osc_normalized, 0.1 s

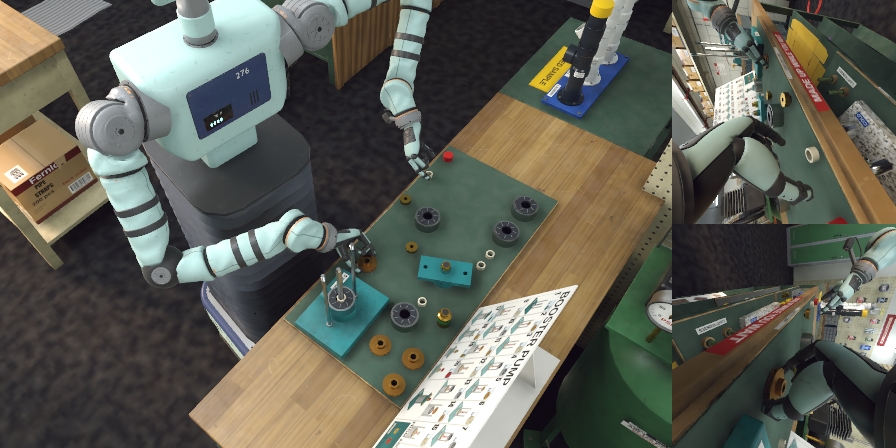R 404 80 22, 66 13 -74, -20 98 0, 26, tips 12 13 104, 13 67 105, 5 37 62. L 314 378 51, 55 38 -75, -57 82 -1, 41, tips 13 -2 105, 13 -76 105, 5 -36 62. Base. Camera 949 -385 1144, -48 35 -80, 64 76 -5

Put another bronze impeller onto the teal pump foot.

[-0.001, 0.000, 0.014, 0.000, 0.000, 0.000, 0.75, 0.006, 0.015, -0.007, 0.006, -0.015, -0.006, 0.000, 0.000, 0.000, 0.000, 0.000, 0.000, 0.000, 0.000, 0.000, -0.03, 0.000, 0.000, 0.000, 0.000, 0.000, 0.000, 0.000, 0.000, 0.000, 0.000, 0.000, 0.000]
